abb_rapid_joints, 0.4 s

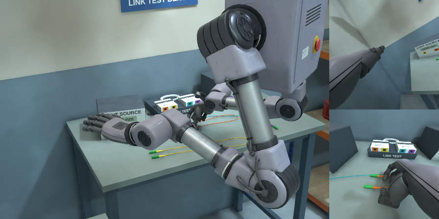R joints -8 9 95 -1 -46 63, 469 -330 28, 30 40 -87, 68 -73 -10, 10, tips 16 29 108, 22 64 110, 5 43 75, -11 40 66, -27 38 60. L joints -31 6 140 12 -40 0, 384 248 226, 51 -15 -85, -85 5 -52, 29, tips 56 -104 74, 30 -143 97, 5 -153 102, -20 -145 97, -44 -122 85. Torso joints 606. Base. Camera -346 1007 789, 53 -75 -40, -82 -57 -3
T_ROB_R: MoveAbsJ [-8.0,9.2,94.7,-0.7,-46.5,63.1], vmax, fine, tool0;
T_ROB_R: g_MoveTo 9.5;
T_ROB_R: Set_thumb [15.5,29.0,108.0];
T_ROB_R: Set_index [22.4,63.5,110.0];
T_ROB_R: Set_middle [5.0,43.5,74.8];
T_ROB_R: Set_ring [-11.3,40.1,66.5];
T_ROB_R: Set_little [-27.0,37.6,59.7];
T_ROB_L: MoveAbsJ [-31.1,5.7,140.2,11.6,-40.3,-0.3], vmax, fine, tool0;
T_ROB_L: g_MoveTo 29.1;
T_ROB_L: Set_thumb [55.9,-104.1,73.9];
T_ROB_L: Set_index [30.3,-142.9,96.9];
T_ROB_L: Set_middle [5.0,-153.3,102.1];
T_ROB_L: Set_ring [-20.1,-144.7,97.4];
T_ROB_L: Set_little [-44.3,-122.0,84.8];
Set_torso [605.9];
Set_base [0.0,0.0,0.0];

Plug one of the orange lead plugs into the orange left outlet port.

T_ROB_R: MoveAbsJ [-7.9,9.3,93.1,-0.9,-44.9,63.4], vmax, fine, tool0;
T_ROB_R: Set_thumb [15.6,28.9,108.0];
T_ROB_R: Set_index [22.4,63.5,110.3];
T_ROB_R: Set_middle [5.0,44.0,75.0];
T_ROB_R: Set_ring [-11.4,39.9,66.9];
T_ROB_R: Set_little [-27.3,37.5,59.8];
T_ROB_L: g_MoveTo 28.6;
T_ROB_L: Set_thumb [55.3,-103.9,73.7];
T_ROB_L: Set_index [30.2,-142.8,97.4];
T_ROB_L: Set_middle [5.0,-153.4,102.4];
T_ROB_L: Set_ring [-19.8,-144.8,97.2];
